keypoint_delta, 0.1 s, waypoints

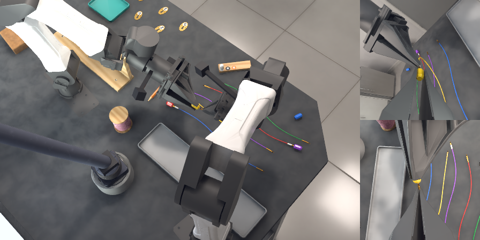R -25 939 501, -47 85 24, 46 0 89, 2. L -57 938 516, 82 33 -47, -47 85 -23, 11. Camera 1073, -8 89 45, 100 9 0

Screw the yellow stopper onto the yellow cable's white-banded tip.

R500500500502500504498500496 L502499499502498503498506501
